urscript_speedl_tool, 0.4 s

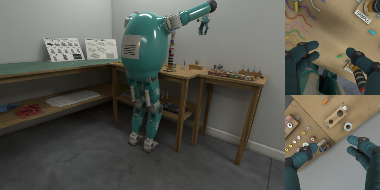R 599 -64 1767, 0 100 -1, -22 1 98, 56, tips 0 -37 145, 12 36 147, -12 36 147. L 169 72 1852, 0 100 1, 99 1 -17, 50, tips 0 34 145, 12 -34 146, -12 -33 147. Base. Camera 1074, 1 32 95, 100 -3 0

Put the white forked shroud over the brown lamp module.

speedl(in_tool([0.000, 0.000, 0.000, 0.00, 0.00, 0.00]), a=5) # right
rq_move(142) # right
set_thumb([0.000, 0.000, 0.000]) # right
set_index([0.000, 0.000, 0.000]) # right
set_middle([0.000, 0.000, 0.000]) # right
speedl(in_tool([-0.063, 0.226, 0.060, -0.01, 0.00, -0.69]), a=5) # left
rq_move(153) # left
set_thumb([0.000, 0.000, 0.000]) # left
set_index([0.000, 0.000, 0.000]) # left
set_middle([0.000, 0.000, 0.000]) # left
set_base([0.000, 0.000, 0.000])
